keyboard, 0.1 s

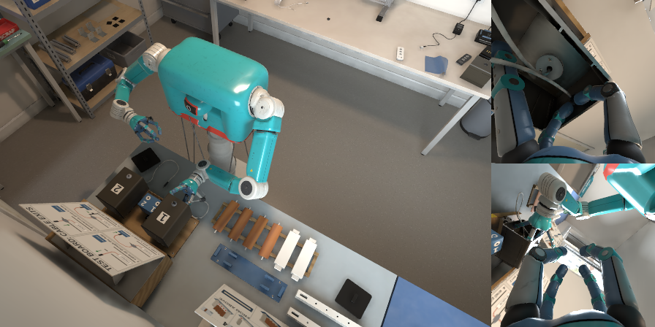R -371 1048 781, 80 13 -59, 0 -98 -21, 30, tips 0 -21 123, 22 0 123, 0 22 123, -21 0 123. L -279 1179 526, -52 -10 -85, 86 0 -52, 7, tips 0 11 108, 96 0 109, 0 -9 108, -91 0 112. Base. Camera 1337, 1 85 53, 100 -2 0

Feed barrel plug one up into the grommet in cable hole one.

R> x1 L> z19 thumb 0 2 0 index -1 0 1 ring -1 0 -1
